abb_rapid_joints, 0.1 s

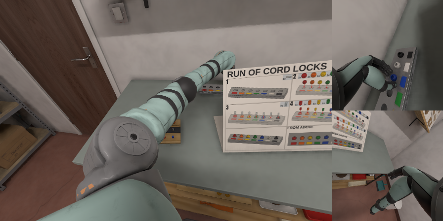R joints 108 83 -68 133 -128 100 -134, 429 -186 278, 0 0 -100, 100 0 0, 81, tips 13 -10 103, 18 89 104, 3 90 105. L joints 64 51 -25 32 74 -62 15, 677 520 38, 0 -1 -100, -97 -24 0, 23, tips 12 -21 105, 21 -56 106, 6 -56 105. Torso joints 226. Base. Head 62 39. Camera 110 76 514, 26 69 -68, 88 -46 -13
T_ROB_R: MoveAbsJ [107.7,82.9,-68.4,132.8,-127.6,100.1,-134.1], vmax, fine, tool0;
T_ROB_R: g_MoveTo 80.6;
T_ROB_R: Set_thumb [12.6,-10.4,103.3];
T_ROB_R: Set_index [17.8,89.0,104.3];
T_ROB_R: Set_middle [3.4,89.6,105.3];
T_ROB_L: MoveAbsJ [63.6,51.0,-24.7,32.1,73.7,-62.4,15.4], vmax, fine, tool0;
T_ROB_L: g_MoveTo 23.1;
T_ROB_L: Set_thumb [11.6,-20.6,104.7];
T_ROB_L: Set_index [20.6,-56.2,105.8];
T_ROB_L: Set_middle [5.6,-56.4,105.4];
Set_torso [225.5];
Set_base [0.0,0.0,0.0];
Set_head [62.5,39.4];

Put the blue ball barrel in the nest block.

T_ROB_R: MoveAbsJ [107.7,82.9,-68.3,132.9,-127.6,100.2,-134.1], vmax, fine, tool0;
T_ROB_R: Set_thumb [12.6,-10.3,103.3];
T_ROB_L: MoveAbsJ [59.5,54.8,-23.8,42.3,74.8,-66.9,21.9], vmax, fine, tool0;
T_ROB_L: g_MoveTo 22.3;
T_ROB_L: Set_thumb [11.7,-21.9,104.7];
T_ROB_L: Set_index [21.1,-56.9,105.7];
T_ROB_L: Set_middle [5.6,-55.7,105.4];
Set_head [62.4,39.4];
